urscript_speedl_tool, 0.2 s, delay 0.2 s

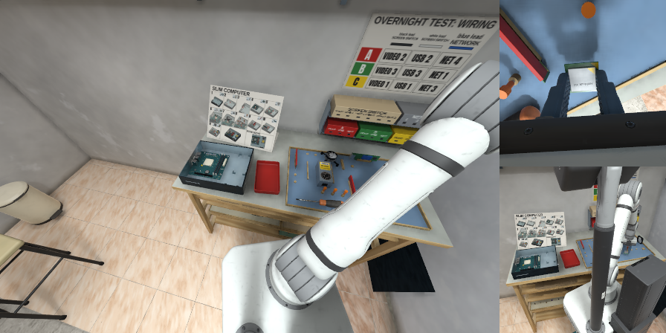R 509 629 339, -1 100 0, 78 0 -63, 29. Base. Camera 1536, 0 76 64, 100 0 0

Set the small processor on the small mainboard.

speedl(in_tool([-0.055, -0.187, -0.070, -0.01, 0.01, -0.74]), a=5)
rq_move(253)
set_base([0.000, 0.000, 0.00])
